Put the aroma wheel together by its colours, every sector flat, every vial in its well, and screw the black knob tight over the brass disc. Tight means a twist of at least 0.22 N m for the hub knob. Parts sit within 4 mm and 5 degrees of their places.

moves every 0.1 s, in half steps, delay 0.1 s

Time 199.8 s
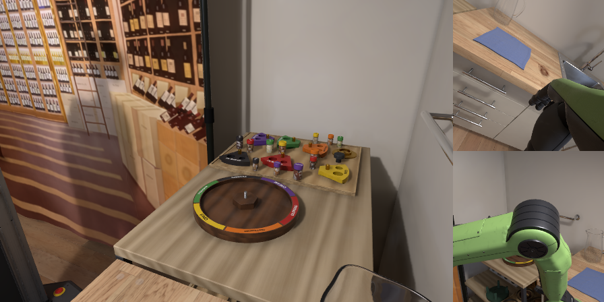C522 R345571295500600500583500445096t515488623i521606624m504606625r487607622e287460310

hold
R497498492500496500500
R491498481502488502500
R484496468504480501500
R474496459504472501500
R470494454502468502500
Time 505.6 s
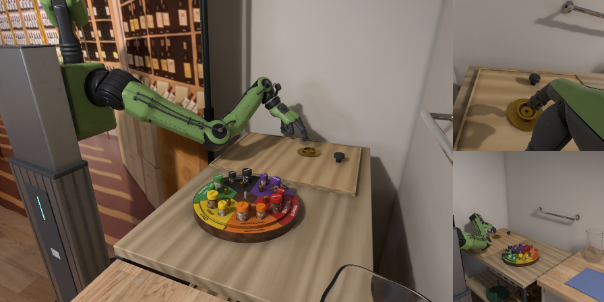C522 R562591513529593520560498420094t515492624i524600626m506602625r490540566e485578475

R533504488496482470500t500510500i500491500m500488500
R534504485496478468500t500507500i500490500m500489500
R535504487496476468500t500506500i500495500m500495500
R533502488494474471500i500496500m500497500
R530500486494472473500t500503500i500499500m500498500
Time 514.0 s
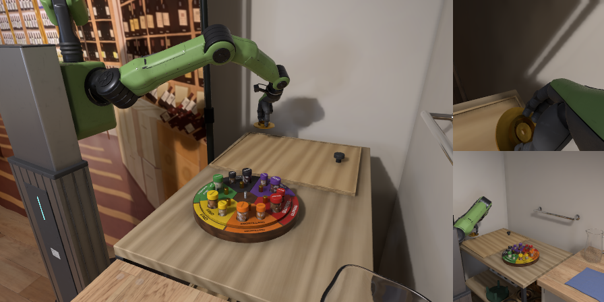C522 R533584535499600501481499598041t515519624i524575625m506574625r490542556e490506470

R413484526503472508500
R422486521503478508500
R433486515503484506500
R449490511501488506500
R464492505501492504500
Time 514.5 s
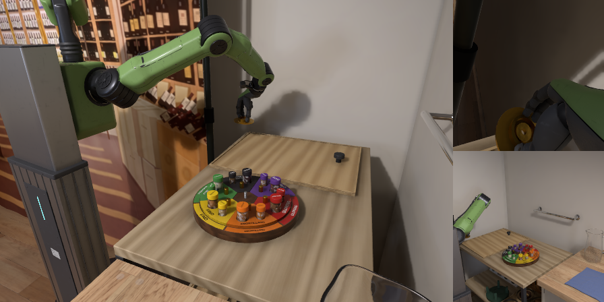C522 R513581541494600502462496592041t515519624i524575625m506574625r490542556e488500470

R480494503t505535489m500483495r500501499
hold
R498498498500500502500
hold
R500498500
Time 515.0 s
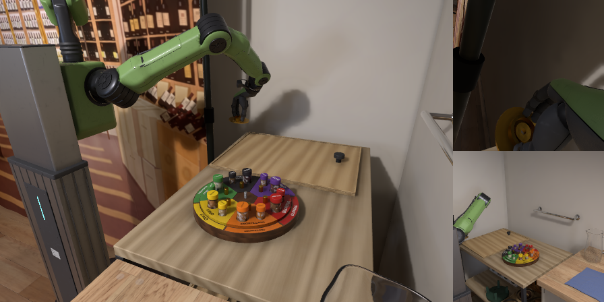C522 R509580541492600502459495591041t516518624i524575625m506574625r490543555e487499470

R500500500e498504502
R500504502e500506502
hold
hold
hold
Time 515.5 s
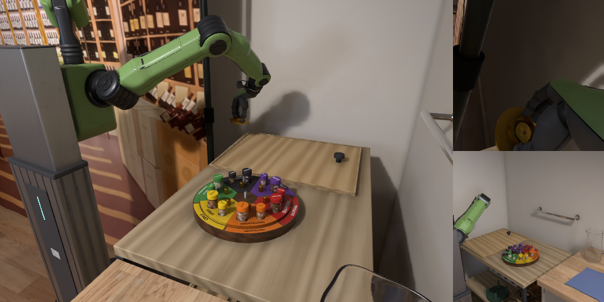C522 R509581541492600502460495591041t516518624i524575625m506574625r490543555e487500470

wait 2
B500500499
B500500493
B500500483
B500500470
R501498496 B500500459
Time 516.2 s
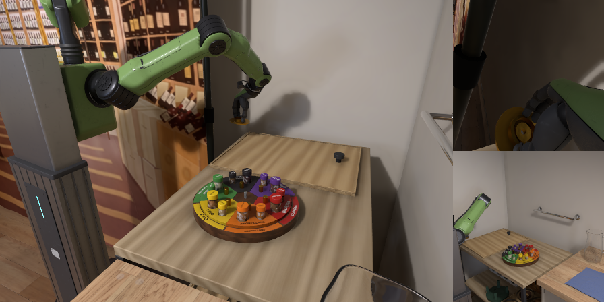C522 R510581539492600502461495592041t516518624i524575625m506574625r490543555e487500468

B500500448
B500500440
B500500432
R500498500t502535489 B500500426
B500500421
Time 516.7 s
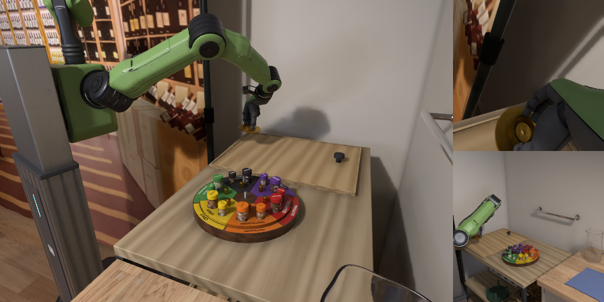C522 R519581510492600504479495598041t516518624i524575625m506574625r490543555e483500445

B500500418
B500500417
B500500417
B500500418
B500500420
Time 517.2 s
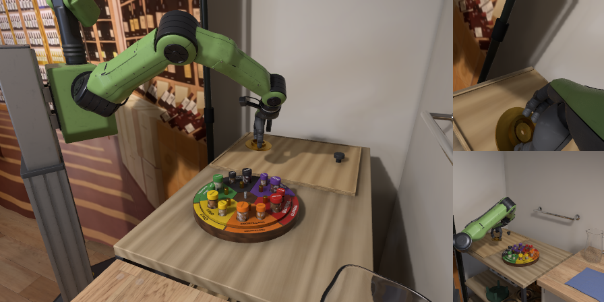C522 R522581464494600506508495600041t515519624i524575625m506574625r490543555e468500413

B500500426
B500500432
B500500440
B500500449
B500500460
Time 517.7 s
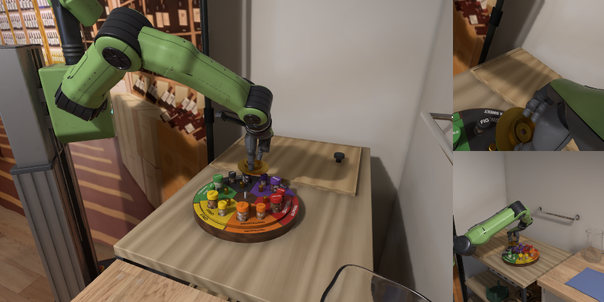C522 R513581425496600507533494594041t515519624i524575625m506574625r490543555e448500388

B500500471
R501498504 B500500481
hold
R501496504
hold
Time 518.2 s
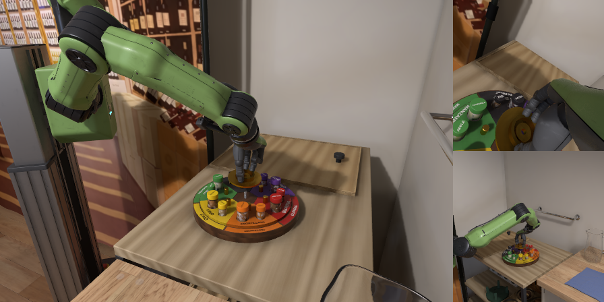C522 R507581411496600508542494590041t515519624i524575625m506574625r490543555e439500381

hold
hold
R500500500
R503512504494496497500
R505524507489494493500
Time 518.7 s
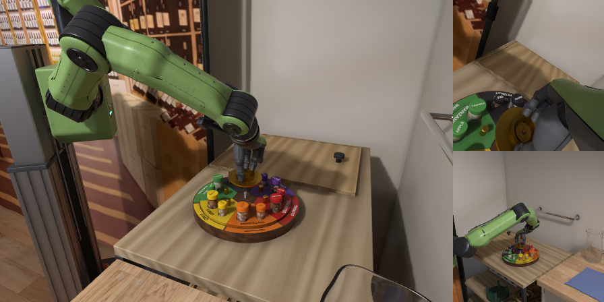C522 R507581411497600507542495591041t515519624i524575625m506574625r490543555e439500381

R505532507491498493500
R500532502495502495500
R496528499500506498500
R494520497502506500500
R496510499
